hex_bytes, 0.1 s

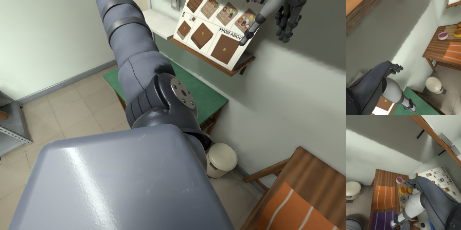R 322 123 -40, 0 100 0, 99 0 17, 96, tips 15 -12 123, 21 106 124, 4 106 125, -13 107 122, -28 104 102. L 234 170 355, 0 100 0, -98 0 -17, 96, tips 15 12 123, 21 -106 124, 4 -106 125, -13 -107 122, -28 -104 102. Base. Head 80 55. Camera 747, 0 82 57, 100 0 0

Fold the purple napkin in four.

8008008008008008000008008008008008008008008008008008008008008008008008008008008008000008008008008008008008008008008008008008008008008058007A0800800
